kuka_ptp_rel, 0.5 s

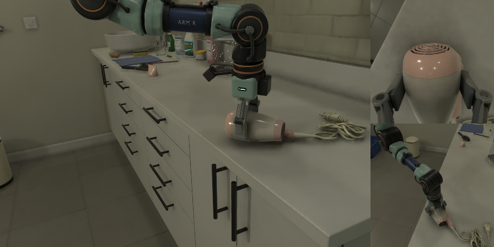R joints 32 25 57 8 -82 21, 428 -226 938, 8 12 -99, 80 59 14, 72. Torso joints 506. Base. Camera 45 -772 1214, 35 86 -37, 91 -40 -6

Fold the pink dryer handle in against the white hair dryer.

PTP_REL {A1 0.11, A2 -0.79, A3 0.81, A4 0.27, A5 0.70, A6 -0.34}
GRIP(95.7)
